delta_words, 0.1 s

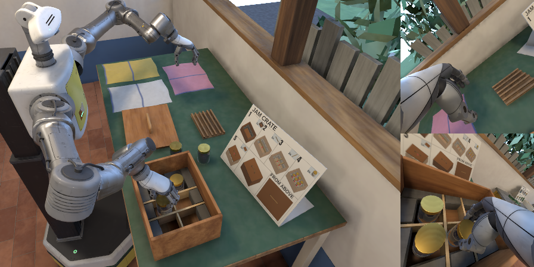R -117 937 646, 0 100 0, 97 0 -26, 50, tips 13 19 134, 25 83 135, 7 87 136, -11 79 132. L -54 752 1324, 0 100 0, -96 0 -28, 69, tips 12 -8 134, 25 -94 136, 6 -94 135, -11 -94 131. Base. Camera 1046, 2 68 73, 100 -2 0

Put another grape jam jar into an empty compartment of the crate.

R down 5 close 15t500528493i498484497m500489498r500497499 L right 0 close 1t500501500i500500500m500500500r500500500 B500500500
